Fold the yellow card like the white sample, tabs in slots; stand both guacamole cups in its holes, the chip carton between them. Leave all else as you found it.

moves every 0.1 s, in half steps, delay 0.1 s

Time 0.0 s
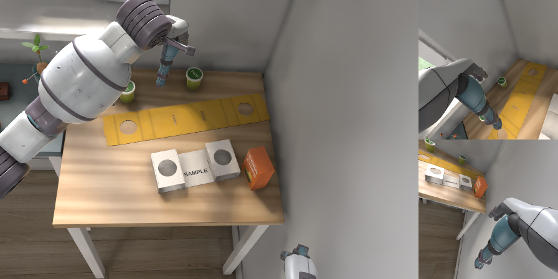C559 R569725294500600500530500595119t521486652i530630654m506630655e540719169 L499694424500600500469500405119t521513652i530370654m506370654e410699342

hold
B501503500
B504509502
B508518503
B511525504
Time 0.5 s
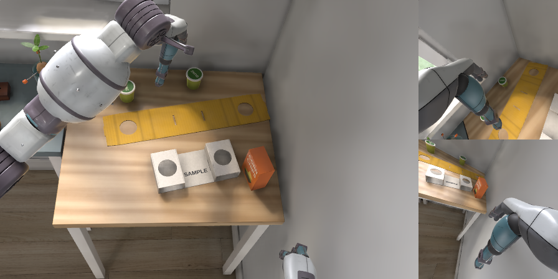C559 R567725295499600501530500595119t521486652i530630654m506630655e539719170 L498694425500600500470500405119t521513652i530370654m506370654e409699343

B513530505
B513530505
B512526504
B509519503
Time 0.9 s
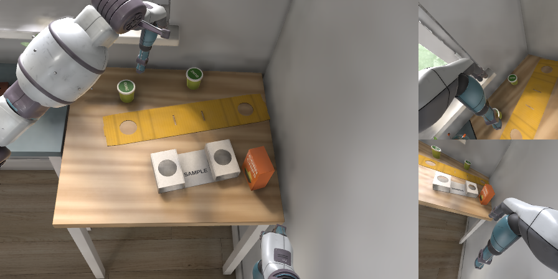C559 R556724306500600500529500596119t521486652i530630654m506630655e531719179 L484695436500600500471500404119t521513652i530370654m506370654e398699351

B504510502
hold
hold
hold
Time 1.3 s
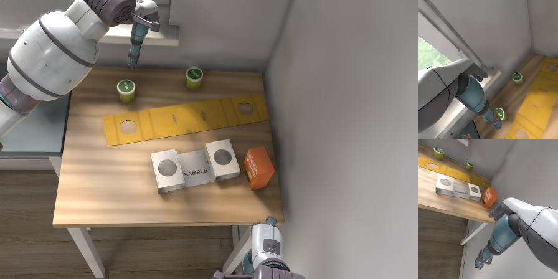C559 R553725309500600500528500596119t521486652i530630654m506630655e527719183 L480695438500600500471500404119t521513652i530370654m506370654e393699354

hold
hold
hold
hold
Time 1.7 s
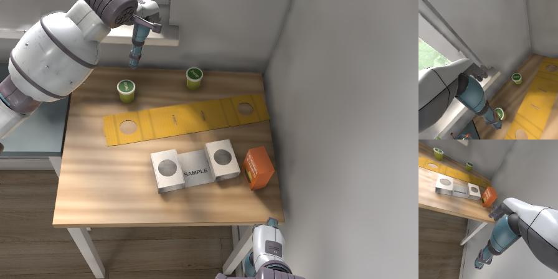C559 R553725309500600500528500596119t521486652i530630654m506630655e527719183 L481694438500600500471500404119t521513652i530370654m506370654e394699354

hold
hold
hold
hold
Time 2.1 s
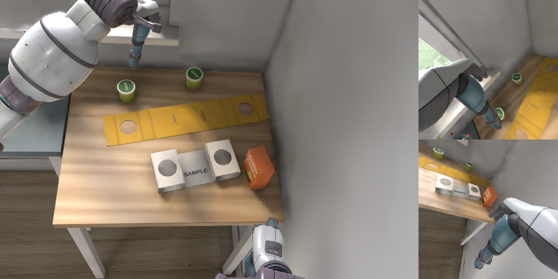C559 R553725309500600500528500596119t521486652i530630654m506630655e527719183 L481694438500600500471500404119t521513652i530370654m506370654e394699354

Li498500500m500512500
Li495500500m500542491
Li493500499m501566464
Li494500499m502557446
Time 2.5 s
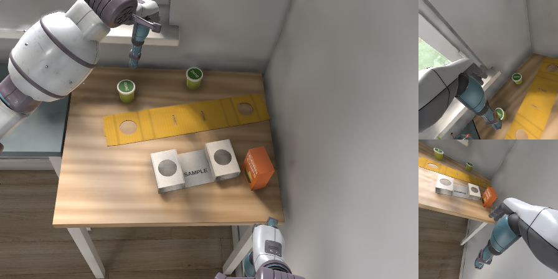C559 R553725309500600500528500596119t521486652i530630654m506630655e527719183 L481694438500600500471500404107t521514652i526371653m506402649e394699354

Lm501529456
Lm500508476
Lm501503491
Lm501501495
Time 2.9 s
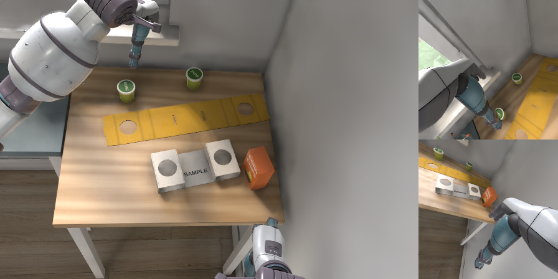C559 R553725309500600500528500596119t521486652i530630654m506630655e527719183 L481694438500600500471500404085t521514652i522371653m508445597e394699354

hold
R495500526500496500500t500503501i500497501m500497500 L495504497500504500500t500497501i500510502
R488500570500490500500t500506501i500493501m500493500 L484512490500508500500t500493501i500514502
R482500608500486500500t500510501i500491501m500490500 L475520487501512498500t500491501i500515501
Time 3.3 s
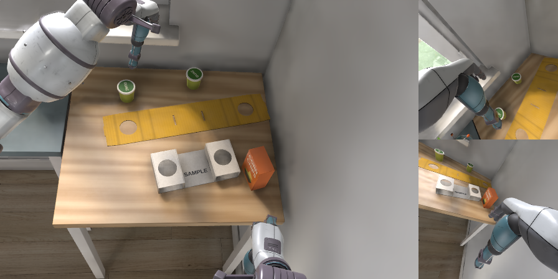C559 R552725312500600500526500596119t521488652i530628654m506628654e528719185 L480695437500600500470500405080t522512652i522377654m509446593e393699354

R479500619500484500500t500510501i500490500m500489500 L473526485501514498500t500490500i500512500
R478500615500484500500t500510500i500491500m500490500e541520617 L473524485501516498500t500490500i500510500
R478500609500484500500t500510500i500490500m500490500e530516614 L474522483500516500500t500490500i500510496
R480500606502484499500t500510500i500490500m500490500e524510608 L472520483500514500500t500489500i501510490
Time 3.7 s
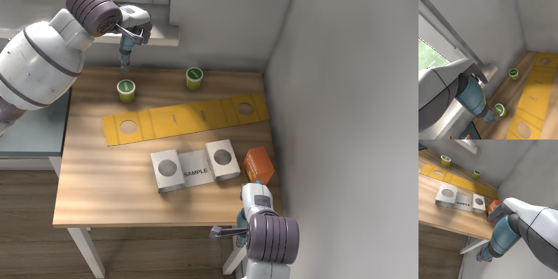C559 R548725335500600499516501599093t522501654i530614655m506615654e539724207 L475699434501600501460502408059t522499653i522393654m509446593e385703350

R482500606502482501500t500510500i500490500m500489500e522504602 L474520483499514498500t500490499i502510485
R480502602502482501500t500510500i500490500m500489500e517502597 L474522483499514498500t500490493i502509485
R480502600502484501500t500509500i500490500m500489500 L473524485499516498500t501489486i501503492
R481502596502484499500t500509500i500496500m500495500 L473522485501516498500t502490482i501502497
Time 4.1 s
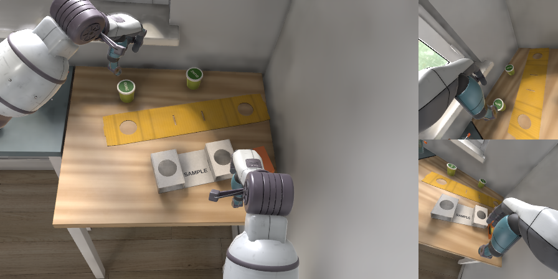C559 R544725357500600499504501600067t522514654i530601655m506601655e544725229 L470704431501600501451502413037t522485649i524408637m509446593e377705346

R484502593502484499500t500502500i500496500m500495500 L472520483501514498500t501495490i500501499
R483504589502484499500t500502500i500497500 L474522483499514498500t501496493
R484504586502484501500t500499500i500499500m500499500 L474520483499514498500t500498500i500502499m500500499
R485504582502484501500t500508499i500494499m500498499 L475520485499514498500t500494499i501506498m500500497
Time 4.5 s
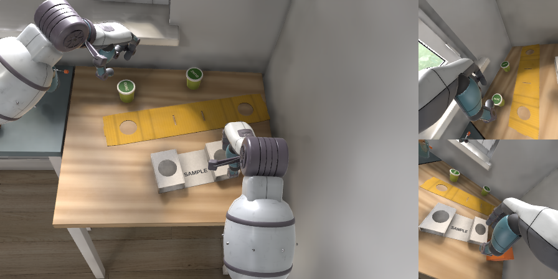C559 R541726376500600500492500600056t522519654i530595655m506595655e546723248 L464708427503600502442503419028t524476634i525409635m509446593e369707342

R486504579500484500500t500501500i500499500m500499500e495488573 L473522485499514498500t500499499i500500501m500499500
R485504575500484500500t500502500i500498500 L474524483501516498500t500499499i500501500m499500500
R484504574502484499500t500499500i500502500 L472522483502516499500t500502499i499497501m500500502
R487506569502484499500 L472522483500514500500i500498500m500500501
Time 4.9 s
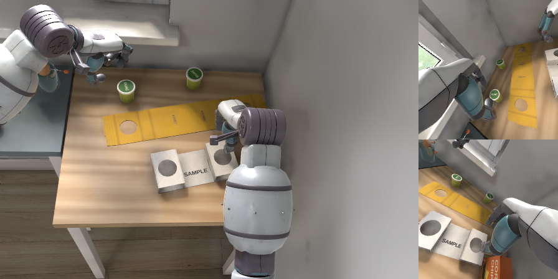C559 R538727392500600499481501598051t521522653i530593655m506594654e546720264 L459713424504600503434505425025t524474634i525411635m508446592e361708338

R489506566502484501500 L475520485499514498500
R490506564502484501500 L475522485499514498500
R489508560500484500500 L474524483499514498500
R489506555500484500500 L472522483501514498500
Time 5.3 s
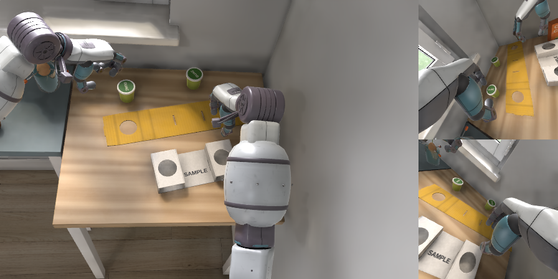C559 R536728405500600500469500595052t522522653i530594655m506594654e546716276 L453717421505600503427505432027t524475633i525409635m508446593e354709334

R488506552502484499500 L474522483501516498500
R491508547502484499500 L473522485499516498500
R490508545502484499500 L475520485499514498500
R494506542500484500500 L473520485500514500500
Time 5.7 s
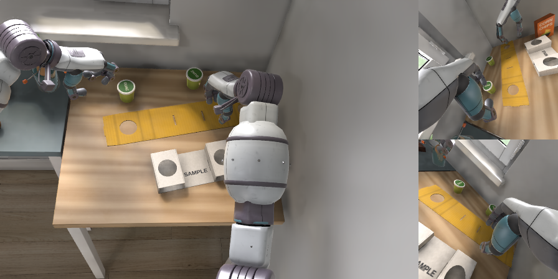C559 R534730416500600500458501591052t522522653i530594655m506594654e545711286 L448722417506600502420507441027t524475633i525409635m508446593e346709330

R494508537501484502500 L474522483502514499500
R495508533501484502500 L474522483501514498500
R494510529502484499500 L474522483499514498500
R493506527502484499500 L474522483499514498500
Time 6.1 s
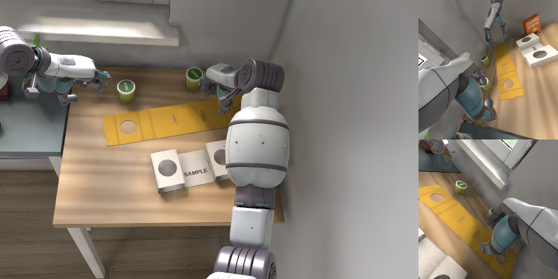C559 R532731423500600499448500586052t522522653i530594655m506594654e545707295 L443726414508600503414508449027t524475633i525409635m508446593e340708326

R496510522500484500500 L473522485499514498500
R497510518500484500500 L473522485499516498500
R498512513500484500500 L473522485500516500500
R498510509500484500500 L475522485502514499500
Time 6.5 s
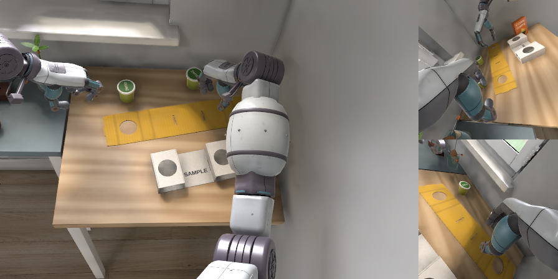C559 R532733428500600500439500579052t522522653i530594655m506594654e544703300 L437730411509600502409509459027t524475633i525409635m508446593e334706322

R500512506500486500500 L474522483501514498500
R499516502500490500500 L472522483499514498500
R500524500 L472522483500514500500
R500532500500498500500 L475522485500514500500
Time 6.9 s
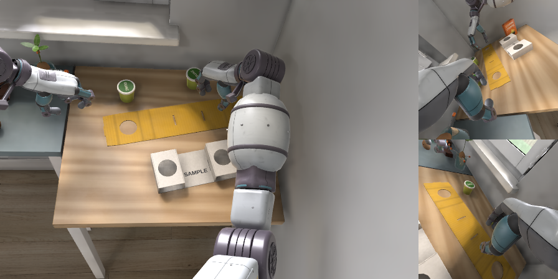C559 R531736429500600500432500573052t522522653i530594655m506594654e544701303 L432735408510599502406510468027t524475633i525409635m508446593e328705319

R500542500 L474522483500516500500
R498548501 L475520485501516498500
R500550500 L475522485501514498500
R499540498 L480518487500510500500
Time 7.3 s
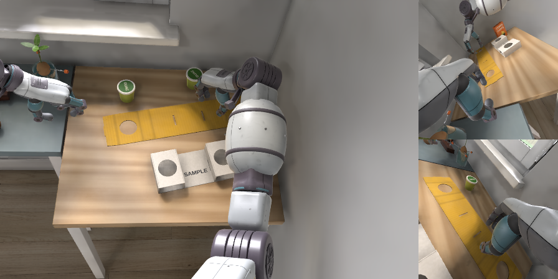C559 R531745429500600499432500573052t522522653i530594655m506594654e543702303 L427739404511599503403511479027t524475633i525409635m508446593e324703316

R500520500 L489508493500506500500
R500504500 L498500499
hold
hold
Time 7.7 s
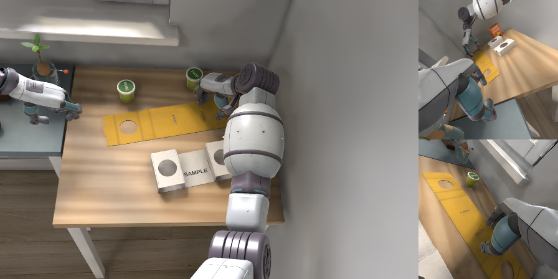C559 R531749429500600500432500573052t522522653i530594655m506594654e542704302 L425741403511599502402512483027t524475633i525409635m508446593e322702315

hold
R499514502
R497528503
R496534501
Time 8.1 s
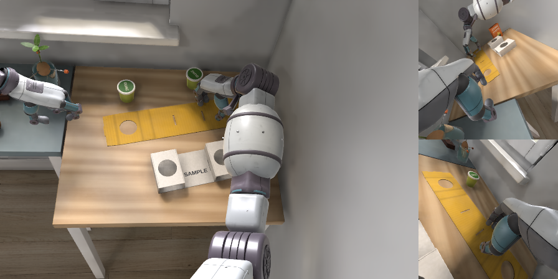C559 R531751429500600500432500573052t522522653i530594655m506594654e542704302 L425741403511599502402512483027t524475633i525409635m508446593e322702315

R498528501500502500500
R500520500
R495516497
R473508487502502499500m500501500
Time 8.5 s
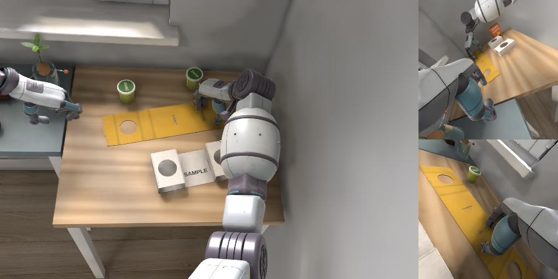C559 R531756429500600500432500574052t522522653i530594654m506594654e540704302 L425741403511599502402512483027t524475633i525409635m508446593e322703315

R449508476500504500500
R434508468499506498500
R429508467e470540463 L500502500
R429508467500504500500 L498516501
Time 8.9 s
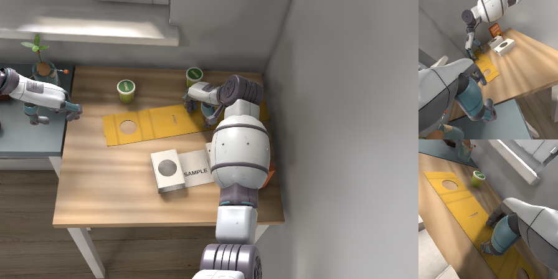C559 R521756425500600500435500576052t521521653i529593654m506594654e538709297 L425741403511599502402511483027t524475633i525409635m508446593e322703315

R429508467498506501500i501501501 L498530501
R430508469498506501500 L496540501
R430508469498506501500t502501500i501502501 L496540501
R429508467e483522470 L496540501
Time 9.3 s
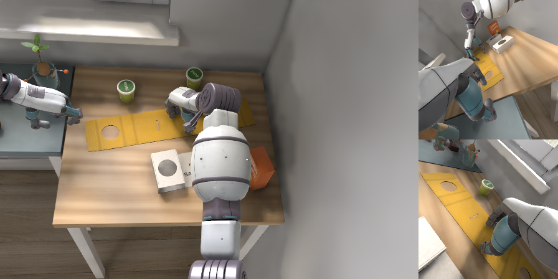C559 R506756418500600500438499579052t521522653i529592655m506595654e531717289 L424748403511599502402512483027t524475633i525409635m508446593e323704313

R433508470499504498500i501503500e505512474 L498536501
R456508480e514504483 L498524501
Ri501503500
R497508497498500501500
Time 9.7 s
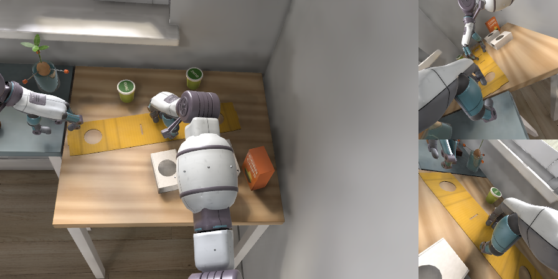C559 R497756414500600501440500580052t522522653i530594654m506595654e532719285 L424754402511599502402512483027t524475633i525409635m508446593e323706312

Rt500499500
R500506500i501502501 L504502501
R505496503498496501500 L520512496500496500500
R512486507498492501500 L535520492500494500500
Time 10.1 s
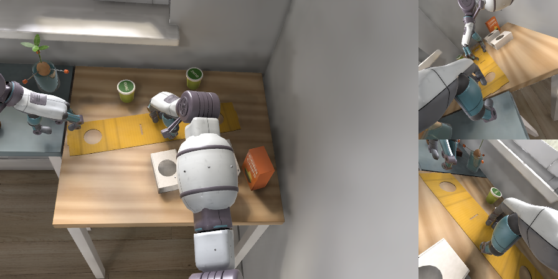C559 R497756414500600500440500580052t522522653i530594655m506595654e532719285 L424754403511599502402512482027t524475633i525409635m508446593e323706312

R535486519500488500500i500501500 L538524488500492500500e528524488
R554494528500486500500i499499499 L533520490500492500500
R546510522500490500500 L522522491500494500500
R522522510i499499500 L511522495500494500500
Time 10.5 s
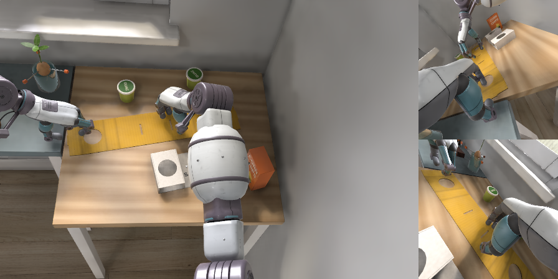C559 R504754418500600500433500574053t522521653i530595655m506595654e535715289 L431758401511599502403512477027t524475633i525409635m508446593e328710310

R504526501 L504516499
R500520500 L500512500
R501522498t500501500
hold
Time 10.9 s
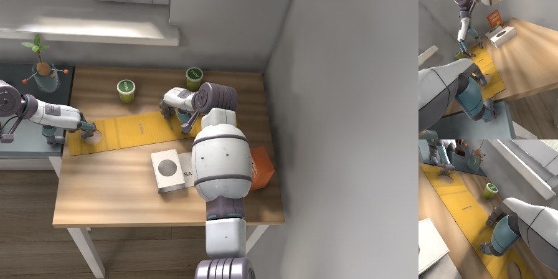C559 R506756418499600501433499574053t521520653i530594655m506595654e536714291 L432761400511599503404512475026t523474633i525409635m508446593e330711309

R502522499498500499500t500502500 Lt501501501
Rt500502501 L501506502
L501506502500500500500
Lt502501501
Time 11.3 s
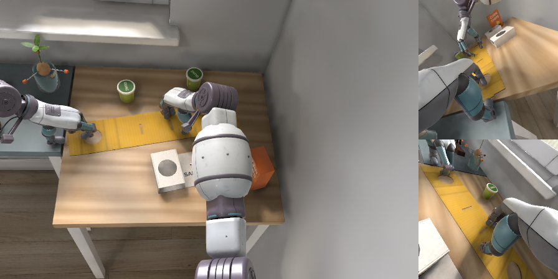C559 R506756418499600500432499574053t521521653i530594655m506595654e536713291 L432761400511599503404511475026t523474632i525409635m508446593e330711309

L506502505
L511500507t503502502
Rt500502500 L515500508
L515498508
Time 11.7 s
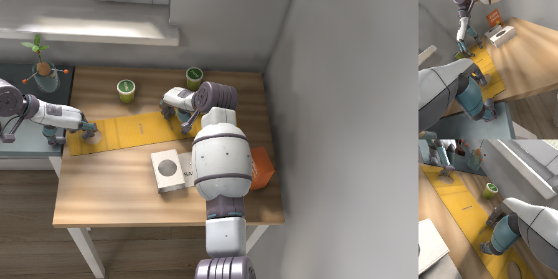C559 R506756418500600500432500574053t521521654i530594655m506595654e536713291 L433761400511599503404511475027t525475633i525409635m508446593e330711309

Ri501501500 L510494505
L507486504t500500501
L506476505
Rt500502499 L508468506t499498499
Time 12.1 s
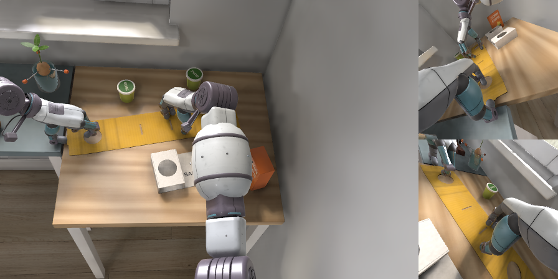C559 R506756418500600500433500574053t522521654i530594654m506594654e536713291 L434759401511599503404511475029t526477635i525409635m508446593e331712310

L510462505
Rt499503499 L512458507t499497498
L519454509t499496497
Ri500501501 L528452510t498496497
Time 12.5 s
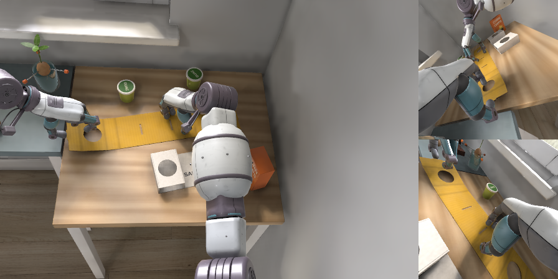C559 R506756418500600500433499574053t522521653i530594654m506594654e536714291 L436750401511599503404511475029t526477635i525409635m508446593e330710313

L539452511t498496497
Rt499504500 L548454515t498496498
L553460517
L558468518t498497499
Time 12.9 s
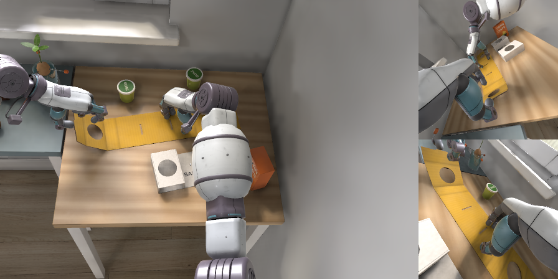C559 R506756418499600501433499574052t521522653i530594655m506595654e536714291 L442741403511599503404511475026t525474632i525409635m508446593e333709318

L562478519t498498500
L565484520t498499501
Ri500501500 L565492522e557512529
L563498521t499502503e558512526
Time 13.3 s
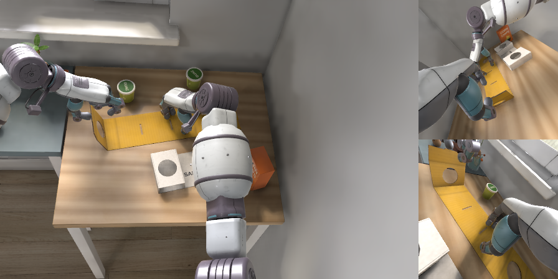C559 R506756418499600500433499574052t521522653i530594655m506595654e536714291 L454735406511599503404511475024t524471631i525409635m508446593e342710325

Rt500502501 L565508520
L563514521t500501503i500502500
L551518516t500497502i500505500
L528514510t501498502
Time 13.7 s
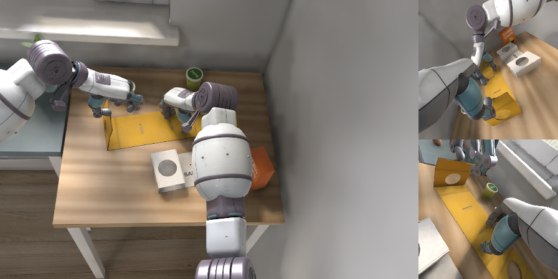C559 R506756418500600500433500574052t521522654i530595654m506595654e536713291 L468735409510599503404511475020t523469632i525411635m508446593e356712331

L485502500t501499501i501505500
R499522498 L449490490t501500501i501504500
Rt499501500 L426490484
L422498484t500503501i500501500
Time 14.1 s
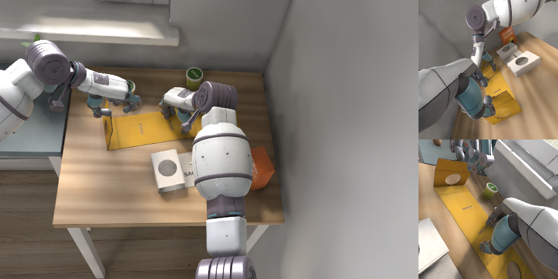C559 R506756418500600500432500574052t522522654i530594654m506595654e536713292 L463734408511599503404511475015t524467633i526416635m508446593e353711330

Rt499501499 L424504483499500496500t500499500i500504499m500500498
L426506484500500494500t501493498i501508497m500501496
L428508484502500491500t501489496i502511496
Ri500501501 L431512485502500491500t500501501i500497502m500500502e445496448
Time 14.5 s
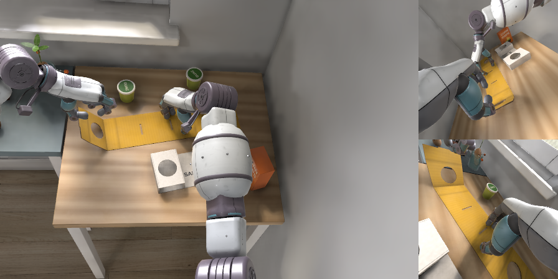C559 R506756418499600500433500574052t521521653i530594654m506595654e536714291 L447734404514599504404514475008t525463632i527423633m509446590e339709323

L438516487501500489500
L445518489501500489500
L465512494502500493500i499498500
Ri500502500
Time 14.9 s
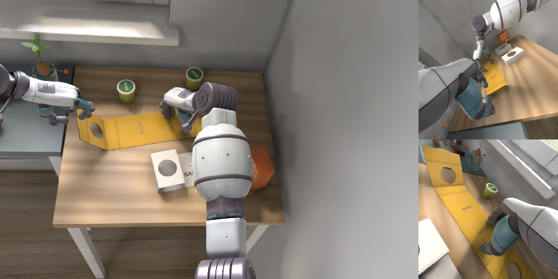C559 R506756418499600501433499574052t521521653i530594655m506595654e536714291 L435736401521598506406522475013t524466633i526418636m509446593e328709312

Rt500502500
hold
hold
L501504502
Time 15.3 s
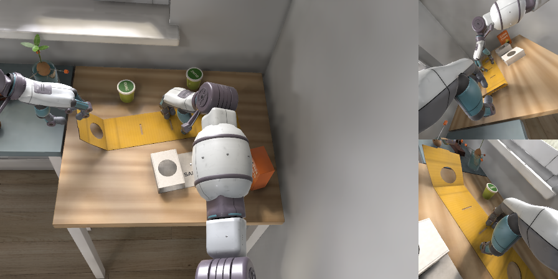C559 R506756418499600500432499574052t521522653i530594654m506595654e536714291 L435736401522597506406522475013t524466633i526418635m509446593e326708310

L501506504
Ri500502501 L501508504
hold
Rt500502501
hold
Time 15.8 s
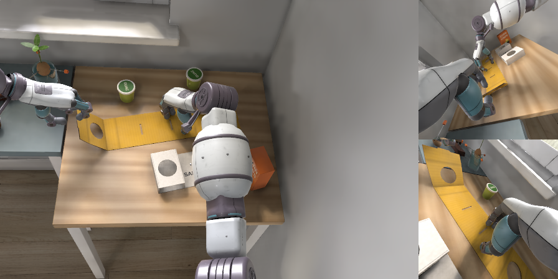C559 R506756418499600500432499574052t521521653i530594655m506595654e536714291 L435737401522597506406522475013t524466633i526418635m509446593e327708310

hold
L512516505499500498500
L521528506499500496500t500498500i500502500
Ri501503500 L523532508499500496500t500495500i501505500
